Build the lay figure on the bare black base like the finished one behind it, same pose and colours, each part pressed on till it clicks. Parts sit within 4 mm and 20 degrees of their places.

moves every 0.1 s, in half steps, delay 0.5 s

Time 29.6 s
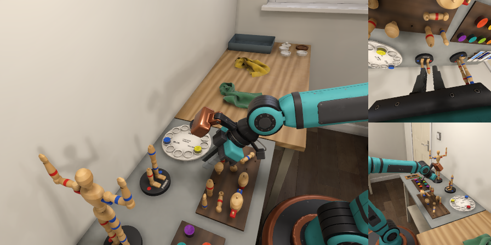C539 R507633359436577501498500400015

hold
hold
hold
hold
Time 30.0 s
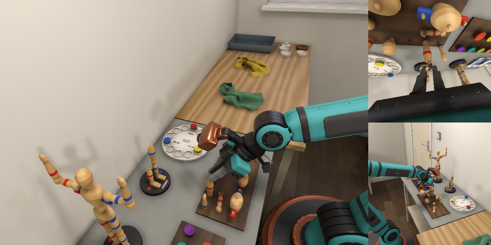C539 R510642356436577502497499400015

R498500499
hold
hold
R501498498
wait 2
R496506499
R490514499502500501500
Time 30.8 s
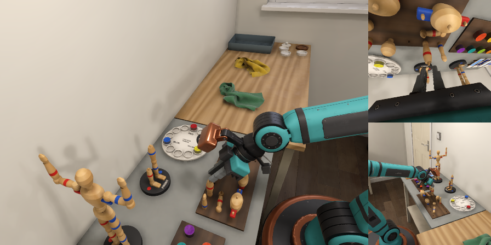C539 R510642356436577501497499400015

R487520499
R489520501
R493512499
R497506500
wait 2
